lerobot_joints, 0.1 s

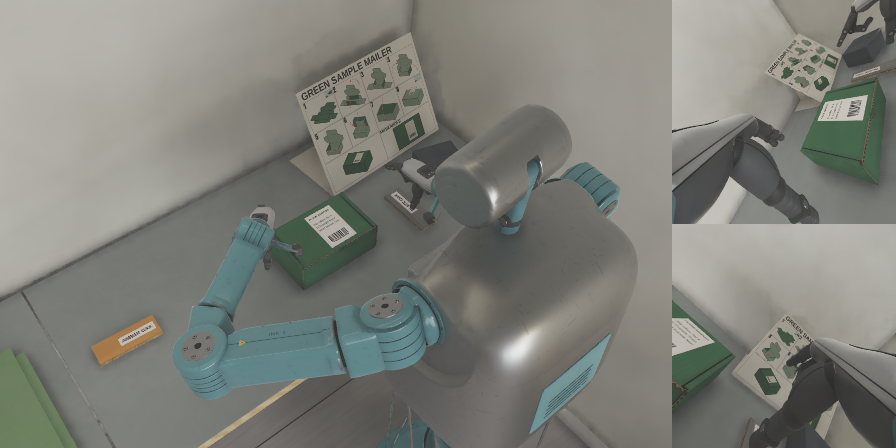R joints 10 33 -32 131 -16 -66 49, 475 -191 973, 50 0 -87, 87 0 50, 71, tips 15 -12 123, 15 106 124, 6 43 74. L joints 71 58 -77 114 56 -44 28, 507 181 1003, 14 -10 -98, -80 57 -17, 96, tips 15 12 123, 21 -105 125, 4 -106 126. Torso joints 363. Base. Camera -342 675 2181, 51 -41 -75, -62 -78 1
{"right_j1.pos": 10.0, "right_j2.pos": 33.2, "right_j3.pos": -31.6, "right_j4.pos": 130.8, "right_j5.pos": -15.7, "right_j6.pos": -65.9, "right_j7.pos": 49.4, "right_grip.pos": 74, "right_thumb_x.pos": 15.1, "right_thumb_y.pos": -12.0, "right_thumb_z.pos": 122.9, "right_index_x.pos": 15.3, "right_index_y.pos": 105.5, "right_index_z.pos": 123.8, "right_middle_x.pos": 6.2, "right_middle_y.pos": 43.2, "right_middle_z.pos": 74.4, "left_j1.pos": 71.2, "left_j2.pos": 58.3, "left_j3.pos": -77.4, "left_j4.pos": 113.8, "left_j5.pos": 55.7, "left_j6.pos": -44.2, "left_j7.pos": 27.8, "left_grip.pos": 100, "left_thumb_x.pos": 15.3, "left_thumb_y.pos": 12.2, "left_thumb_z.pos": 122.9, "left_index_x.pos": 21.4, "left_index_y.pos": -104.7, "left_index_z.pos": 124.6, "left_middle_x.pos": 4.1, "left_middle_y.pos": -106.1, "left_middle_z.pos": 125.6, "t1.pos": 362.5, "forward.pos": 0.0, "left.pos": 0.0, "turn_left.pos": 0.0}

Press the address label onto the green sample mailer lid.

{"done": true}
